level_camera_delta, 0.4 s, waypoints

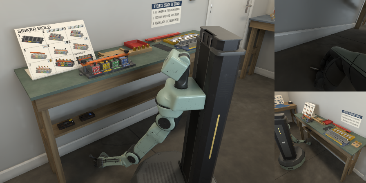R -338 1418 1308, -48 85 22, 42 0 91, 13, tips 22 34 128, 23 79 130, 8 53 89, -13 48 80. Base. Camera 1420, 0 49 87, 100 1 0

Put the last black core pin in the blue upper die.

R500507500500500500501t500499501i500500500m500500499r500500499 B500500500
